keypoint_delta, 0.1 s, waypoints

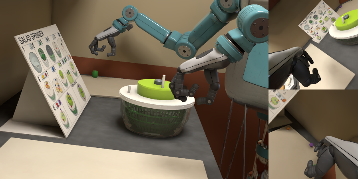R -110 278 1603, 0 100 -1, -100 0 -1, 22, tips 17 21 107, 17 72 107, 7 43 74. L 152 226 800, 0 100 0, 97 0 -23, 10, tips 18 -29 107, 18 -65 108, 7 -44 74. Base. Camera 402, 3 25 97, 99 -11 0

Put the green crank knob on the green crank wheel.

R472535575502501494494501511t500500500i500499501m500500500 L501499499502501500494501502t500500500i500500500m500500500 B500500500
